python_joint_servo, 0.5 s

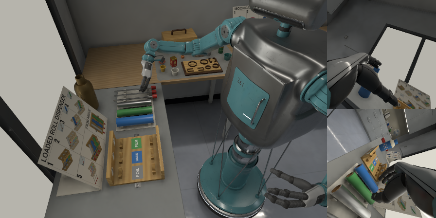R joints 6 48 14 99 88 -72 -83, 458 -396 947, 44 2 -90, 29 94 16, 42, tips 15 18 125, 21 75 126, 4 75 125. L joints -58 21 33 131 -9 37 116, 268 320 1063, 61 -79 -7, -73 -53 -43, 96, tips 15 12 123, 21 -106 124, 4 -106 125. Torso joints 350. Base. Camera 650 472 1660, -24 -66 -71, -93 37 -4
right.servo_j([0.099, 0.837, 0.238, 1.723, 1.536, -1.256, -1.445])
right.gripper.move(0.042)
right.move_thumb(0.015, 0.018, 0.125)
right.move_index(0.021, 0.075, 0.126)
right.move_middle(0.004, 0.075, 0.125)
left.servo_j([-1.013, 0.359, 0.577, 2.283, -0.163, 0.644, 2.017])
left.gripper.move(0.096)
left.move_thumb(0.015, 0.012, 0.123)
left.move_index(0.021, -0.106, 0.124)
left.move_middle(0.004, -0.106, 0.125)
torso.move(0.350)
base.move(0.000, 0.000, 0.000)

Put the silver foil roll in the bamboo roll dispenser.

right.servo_j([0.243, 0.774, 0.115, 1.407, 1.506, -1.212, -1.764])
right.move_thumb(0.015, 0.019, 0.125)
left.servo_j([-1.014, 0.358, 0.578, 2.283, -0.163, 0.646, 2.017])
